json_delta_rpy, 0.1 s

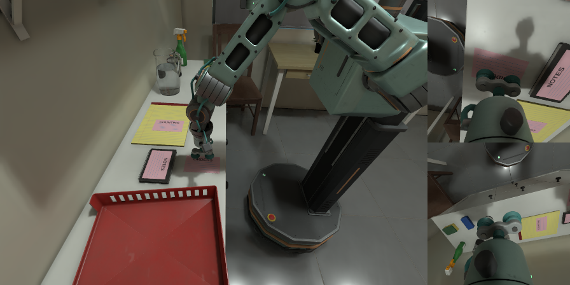R 408 -214 345, 0 0 -100, 0 100 0, 40. L 562 235 52, -1 0 -100, 100 1 -1, 40. Camera 515 681 545, 2 -72 -69, -100 -5 3

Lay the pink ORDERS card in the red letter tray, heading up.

{"left": {"position": {"x": 0.5, "y": -1.4, "z": -8.1}, "grip": 0.00}}
